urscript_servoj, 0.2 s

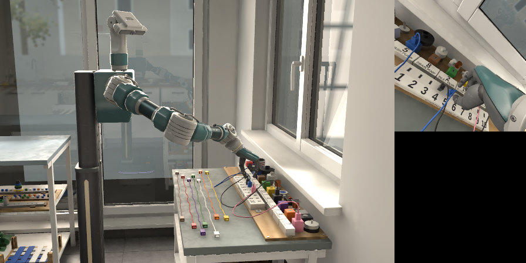R joints 64 46 -85 97 33 -58 67, 610 -150 893, 5 -1 -100, 100 0 5, 11, tips 15 28 124, 16 65 125, 7 43 74, -10 41 65, -22 39 60. Torso joints 766. Base. Camera 187 -1806 1434, 11 97 -20, 99 -11 1
servoj([1.1108, 0.8012, -1.4842, 1.6885, 0.5678, -1.0042, 1.1651])
rq_move(226)
set_thumb([0.015, 0.028, 0.124])
set_index([0.016, 0.065, 0.125])
set_middle([0.007, 0.043, 0.074])
set_ring([-0.010, 0.041, 0.065])
set_little([-0.022, 0.039, 0.060])
set_torso([0.766])
set_base([0.000, 0.000, 0.0000])

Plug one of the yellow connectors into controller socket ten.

servoj([1.1427, 0.9003, -1.4845, 1.7990, 0.5912, -1.0492, 1.1412])
set_thumb([0.015, 0.029, 0.124])
set_index([0.015, 0.066, 0.125])
set_middle([0.006, 0.043, 0.074])
set_ring([-0.010, 0.041, 0.066])
set_little([-0.021, 0.039, 0.060])
set_base([0.000, 0.000, -0.0003])
